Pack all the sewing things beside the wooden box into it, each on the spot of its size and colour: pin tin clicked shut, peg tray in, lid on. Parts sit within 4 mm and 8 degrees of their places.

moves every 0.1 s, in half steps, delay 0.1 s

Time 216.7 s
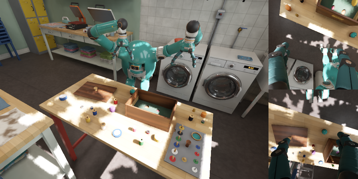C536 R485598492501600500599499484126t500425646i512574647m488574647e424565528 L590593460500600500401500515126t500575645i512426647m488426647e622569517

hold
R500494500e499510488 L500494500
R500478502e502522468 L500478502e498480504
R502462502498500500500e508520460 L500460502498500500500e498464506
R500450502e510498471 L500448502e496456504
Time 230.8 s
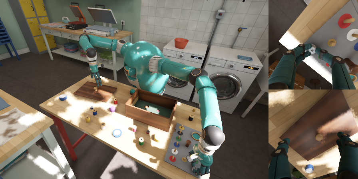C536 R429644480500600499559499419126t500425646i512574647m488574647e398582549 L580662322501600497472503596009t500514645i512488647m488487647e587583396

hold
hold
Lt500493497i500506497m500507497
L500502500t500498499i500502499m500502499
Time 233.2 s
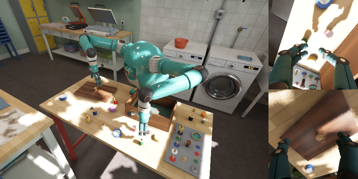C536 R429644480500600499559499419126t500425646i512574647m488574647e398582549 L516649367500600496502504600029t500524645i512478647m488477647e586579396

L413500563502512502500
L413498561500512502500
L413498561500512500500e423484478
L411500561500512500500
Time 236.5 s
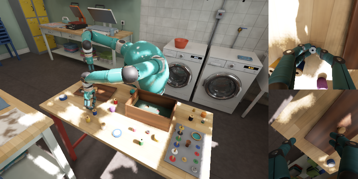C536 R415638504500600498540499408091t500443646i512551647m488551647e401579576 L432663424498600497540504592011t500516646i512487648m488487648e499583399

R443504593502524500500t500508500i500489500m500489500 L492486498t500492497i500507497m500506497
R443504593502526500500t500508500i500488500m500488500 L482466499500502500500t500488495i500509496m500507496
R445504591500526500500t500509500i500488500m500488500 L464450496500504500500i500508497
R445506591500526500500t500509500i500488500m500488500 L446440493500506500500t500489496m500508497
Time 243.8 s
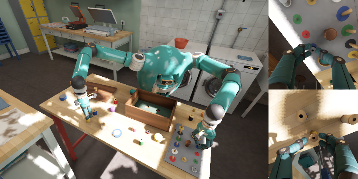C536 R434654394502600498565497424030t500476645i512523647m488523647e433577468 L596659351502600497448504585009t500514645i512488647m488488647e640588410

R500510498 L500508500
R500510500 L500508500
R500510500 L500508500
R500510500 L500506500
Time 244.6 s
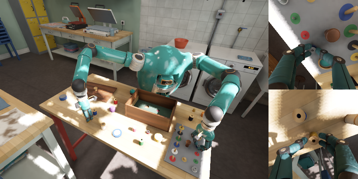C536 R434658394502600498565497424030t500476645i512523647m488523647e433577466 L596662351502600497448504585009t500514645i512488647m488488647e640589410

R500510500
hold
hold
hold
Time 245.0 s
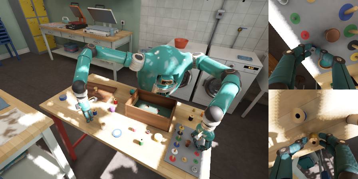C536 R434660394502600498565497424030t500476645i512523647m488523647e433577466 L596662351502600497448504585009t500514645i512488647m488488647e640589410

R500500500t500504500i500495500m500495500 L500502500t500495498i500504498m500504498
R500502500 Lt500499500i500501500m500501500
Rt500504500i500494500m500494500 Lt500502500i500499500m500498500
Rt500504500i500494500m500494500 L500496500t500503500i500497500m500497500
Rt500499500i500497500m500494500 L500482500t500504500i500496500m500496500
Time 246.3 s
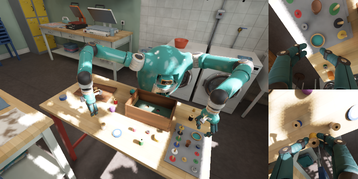C536 R446644393502600497565497424019t500481645i512517647m488517647e434576468 L606649368501600496448504585034t500526645i512475647m488475647e659577419

R606470490500502500500 L549494587
R606480492 L549496589
R608482492 L549496587
R610484492500502498500 L549502585
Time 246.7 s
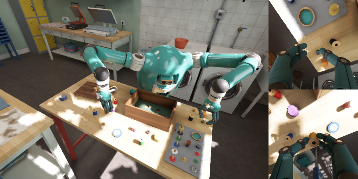C536 R469637391501600497564497423019t500481645i512517647m488516647e435577460 L616647387501600496448504585034t500526645i512475647m488475647e676573430

R608484492 L547506582e553494561
R608486492500502500500 L540512570e543496554
R608484490500502500500e538498420 L529514552
R608484490e546496419 L520518535
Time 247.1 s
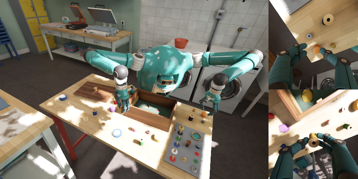C536 R493634390501600497563497422019t500481645i512517647m488516647e439579444 L626648405501600496448504585034t500526645i512475647m488475647e688572443

R608484490500502498500e554498419 L511520519
R610486492e564498418 L504520508
R608484492500502500500 L500512500
R608486492500502500500 L500508500
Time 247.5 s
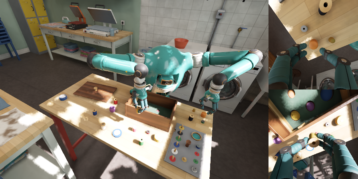C536 R517630388502600497562497421019t500481645i512517647m488516647e451578427 L629652410501600497448503585034t500526645i512475647m488475647e691573447

R608484490500502498500
R608484490500502498500
R608486492500502500500e595486447
R608492492e598486455
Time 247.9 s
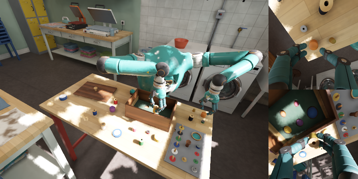C536 R541627386502600498560497420019t500481645i512517647m488516647e469577411 L629653410502600497448503585034t500526645i512475647m488475647e691574446

R610498492498502498500e598494461
R606510492e594504467
R604524492500502500500e595510473
R592550493500502500500t500508497i500492497m500493497e585520477
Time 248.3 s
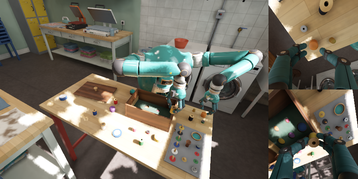C536 R565626384502600497559497420019t500481645i512517647m488516647e491575402 L629653410502600497448503585034t500526645i512475647m488475647e691573446

R576568494
R548574495t500510497m500492497
R526570497i500492497
R512556499
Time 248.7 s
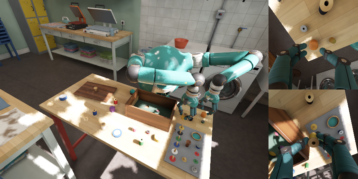C536 R581640383501600498559497419018t500480645i512516647m488516646e506582398 L629653410502600497448503585034t500526645i512475647m488475647e691574446

R504538500t500511496
R500526500
R498518500
R500508500
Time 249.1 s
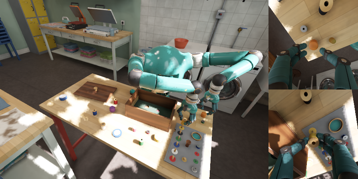C536 R583649383502600497559497419018t500481645i512516646m488516646e508587397 L629653410502600497448503585034t500526645i512475647m488475647e691574446

hold
hold
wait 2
R500502502 L500502500
R502506504 L500506500
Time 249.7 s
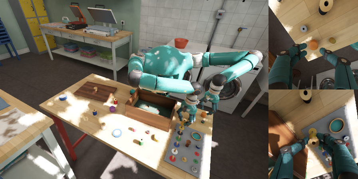C536 R583650383502600497559497419018t500481645i512516646m488516646e508588397 L629653410502600497448503585034t500526645i512475647m488475647e691574446

R502510504 L498508500
R502512502 L498508500
R500512500 L500510502
R500512498 L500510502
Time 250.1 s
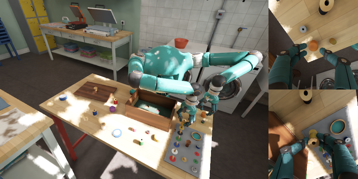C536 R583652383502600497559497419018t500481645i512516646m488516646e508589397 L629655410502600497448503585034t500526645i512475647m488475647e690574446

R500512500 L498508500
R500510500 L498508500
R498510500 L500510500
R500512500 L500510500
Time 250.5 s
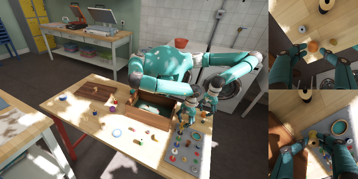C536 R583655383502600497559497419018t500481645i512516646m488516646e508590397 L629657410502600497448503585034t500526645i512475647m488475647e690575445

R500512500 L500508500
R500510500 L500508500
R500510500 L500510500
R500512500e504500500 L500510500
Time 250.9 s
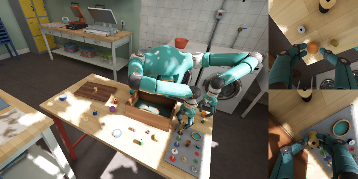C536 R583657383502600497559497419018t500481645i512516646m488516646e508591396 L629659410502600497448503585034t500526645i512475647m488475647e690576445

R500510500 L500506500
hold
L500502500
hold
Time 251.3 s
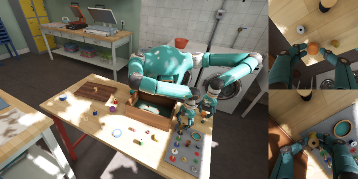C536 R583659383502600497559497419018t500481645i512516646m488516646e508592396 L629660410502600497448503585034t500526645i512475647m488475647e690577444

hold
Rt500506498i500495499m500496499 Lt500495500i500506499m500506499
R500502500t500501500i500499500m500499500 L500502500
Rt500499500i500501500m500501500 Lt500495500i500506500m500505500
R500500500t500497500i500503500m500503500 Lt500495500i500505500m500504500
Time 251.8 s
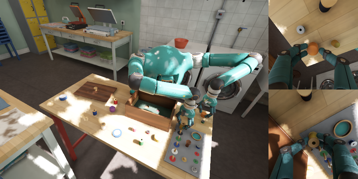C536 R583659383502600497559497419019t500480645i512517647m488517647e508592396 L629661410502600497448503585027t500523645i512478646m488479646e690577444

R500490500t500496500i500504500m500504500 Lt500499500i500501500m500501500
R500476500 L500496500t500495498i500504498m500503498
R500464500t500499500i500504500m500504500 L498478500t500491496i500507497m500506497
R500454500 L494454500t500489496i500508497m500507498
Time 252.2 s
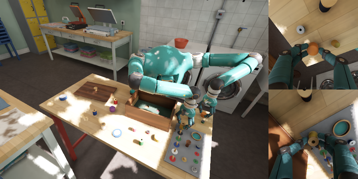C536 R583657383502600497559497419027t500476645i512520647m488520647e508591397 L629660410502600497448503585025t500522646i512479647m488480646e690577444

R496440500 L484426503m500507498e492466508
R486428501 L468408504i500508498e484454503
R466418506 L446412507
R443422511 L429424512
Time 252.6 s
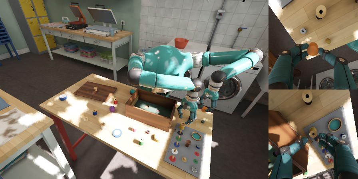C536 R582644383502600497559496419029t500476645i512523647m488523647e507584398 L625646411501600497448504585023t500521645i512480646m488481646e689570446

R423434514500502500500 L413438515
R407454517e411472525 L403454517e427460450
R397474520e404482531 L397472518e415464447
R395488522e402494537 L393482518e409472447
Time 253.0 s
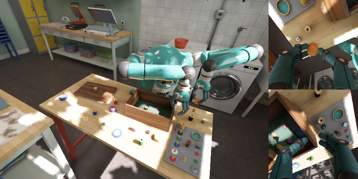C536 R566630386502600497558496419029t500476645i512523647m488523647e491576402 L607632414502600497448503585023t500521645i512480646m488481646e676561437

R395502522e402502543 L393490518e403474453
R393506520e403504551 L391494518
R393510520e405506559 L391496518
R395510520502500500500e410506567 L391496518
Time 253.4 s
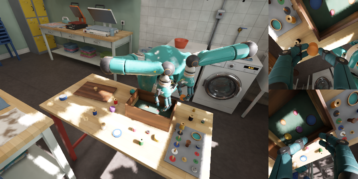C536 R543629391502600497558496419029t500476645i512523647m488523647e469576412 L583629418502600497448503585023t500521645i512480646m488481646e655555426

R395508522e416506575 L393498518
R395508522e422502582 L393502520
R395510520 L393508518
R395510520 L395516518
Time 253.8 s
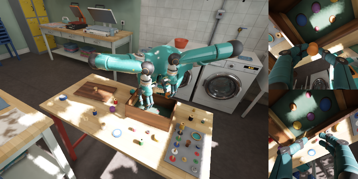C536 R519631396502600497558496419029t500476645i512523647m488523647e450577428 L559629422502600497448503585023t500521645i512480646m488481646e631553422

R393512522 L399534518
R393510520 L407546517
R395508520 L433556512
R397508520 L460560506e452528501
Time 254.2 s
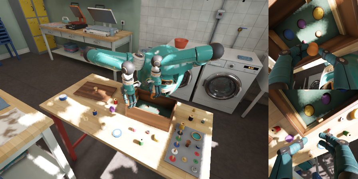C536 R496633400502600497558496419029t500476645i512523647m488523647e437577450 L537635426502600497448503585023t500521645i512480646m488481646e608558421

R397510520 L480552503
R395512520 L492536502
R395514520502500500500e494498574 L498524500
R397518522e497502562 L500518500
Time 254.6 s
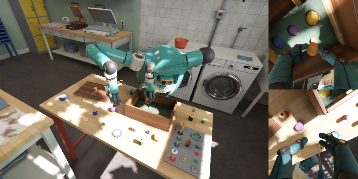C536 R472635404502600497558496419029t500476645i512523647m488523647e434575471 L531646427502600497448503585023t500521645i512480646m488481646e600564421

R399526520e501498554
R401534520e502496544 L502502500
R421540516
R442542509
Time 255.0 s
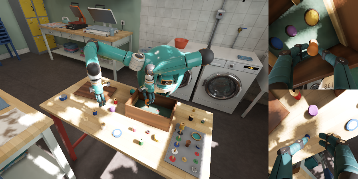C536 R450641409503600498558497419029t500476645i512523647m488523647e434575483 L531649427501600497448503585023t500521645i512480646m488481646e600565420

R466540506
R484532503
R494522500
R500516500
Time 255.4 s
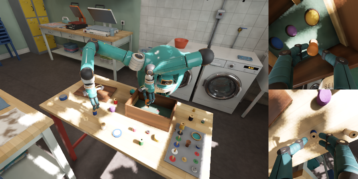C536 R441649410502600498558497419029t500476645i512523647m488523647e434574484 L531649427501600497448503585023t500521645i512480646m488481646e600565420

hold
hold
R500500500
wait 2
R500516496 L500516498
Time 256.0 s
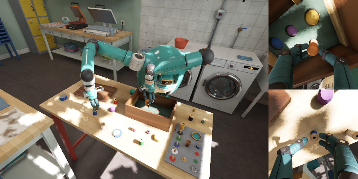C536 R441652410502600498558497419029t500476645i512523647m488523647e434574484 L531649427501600497448503585023t500521645i512480646m488481646e600565420

R498530494498500500500 L500532498
R498532494 L498536500
R500528498 L498530500
R500522500 L500522500i500509497
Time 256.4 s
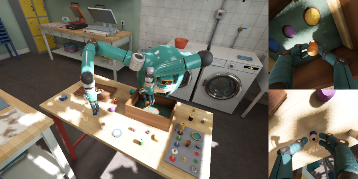C536 R441657410502600497558497419029t500476645i512523647m488523647e434574482 L531654427501600497448503585023t500521645i512480646m488481646e599568420

R500514502 L500516500
R500506500 L500512500
L500510500
hold
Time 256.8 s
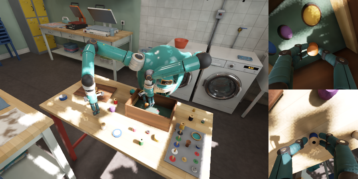C536 R441660410502600497558497419029t500476645i512523647m488523647e433574481 L531658426501600497448503585023t500521645i512480646m488481646e598570419

hold
hold
R500502500t500505500i500494500m500494500 L500502500t500495499i500504499m500503500
Lt500499500i500501500m500501500
Rt500505500i500494500m500494500 Lt500501500i500498500m500499500
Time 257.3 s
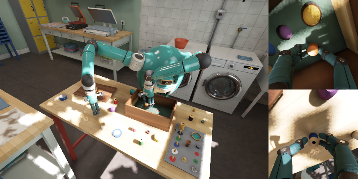C536 R441660410502600497558496419027t500477645i512522647m488522647e433574481 L531659426501600497448503585023t500521645i512480646m488480646e598570419

Rt500502500i500494500m500494500 L500500500t500502500i500498500m500498500
Rt500503499i500498499m500497499 L500492500i500498500
R500498500t500507498i500495498m500495498 L500482500
R506480498t500512496i500493497m500493497 L500474500
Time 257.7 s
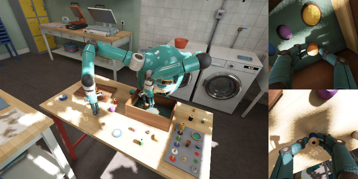C536 R441660410502600497558497419020t500479646i512517647m488517647e433574481 L531658426501600497448503585028t500523645i512478647m488479646e598570419

R516460493i500492497m500492497 L502466500t500501500i500499500m500499500
R541450482t500512496i500491497m500491497e498506492 L514450495m500498500
R566448470e496510472 L529438488t500501500
R586458461e497508452 L555436481t500501500
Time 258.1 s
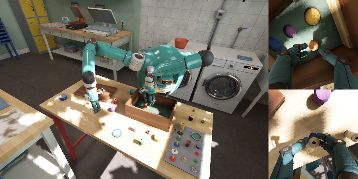C536 R445653408502600497558496419019t500481646i512517647m488517647e433575481 L532650426501600497448503585030t500524645i512477647m488478646e601566420

R594472459e500508436 L579444472
R598482455 L592454467
R598490457 L598466466e600478502
R596494457500500500500 L600474466e601486506
